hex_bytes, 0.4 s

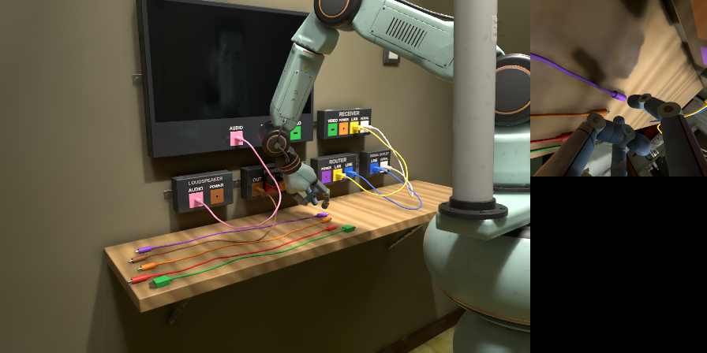R 141 331 1088, 48 82 32, 68 -58 46, 33, tips 0 28 102, 20 11 147, -19 12 147. Base. Camera 1171, 0 22 98, 100 1 0

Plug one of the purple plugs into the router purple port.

8187D284180082B7C0C4E800800800800800800800800800800800800
